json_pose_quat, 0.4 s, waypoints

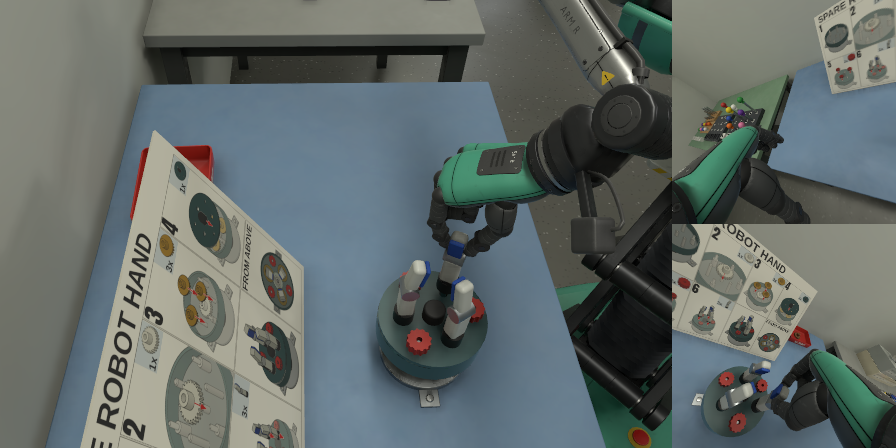R 501 -177 197, -3 -4 -100, 48 -88 2, 4, tips 17 32 124, 16 58 126, 6 45 63, -10 43 56, -22 42 51. L 542 178 242, 0 0 -100, -100 0 0, 96, tips 15 12 123, 21 -106 124, 4 -106 125, -12 -107 122, -28 -104 102. Base. Camera 849 8 686, -42 -46 -78, -75 66 2
{"right": {"position": [0.501, -0.177, 0.197], "rotation": [0.014, 0.969, 0.247, -0.020], "gripper": 0.004, "thumb": [0.017, 0.032, 0.124], "index": [0.016, 0.058, 0.126], "middle": [0.006, 0.045, 0.063], "ring": [-0.010, 0.043, 0.056], "little": [-0.022, 0.042, 0.051]}, "left": {"position": [0.542, 0.178, 0.242], "rotation": [0.000, 0.707, -0.707, 0.000], "gripper": 0.096, "thumb": [0.015, 0.012, 0.123], "index": [0.021, -0.106, 0.124], "middle": [0.004, -0.106, 0.125], "ring": [-0.012, -0.107, 0.122], "little": [-0.028, -0.104, 0.102]}, "base": [0.000, 0.000, 0.000]}

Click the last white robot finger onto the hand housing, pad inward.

{"right": {"position": [0.501, -0.177, 0.178], "rotation": [0.015, 0.969, 0.247, -0.019], "gripper": 0.000, "thumb": [0.018, 0.067, 0.108], "index": [0.024, 0.022, 0.105], "ring": [-0.011, 0.043, 0.055]}}
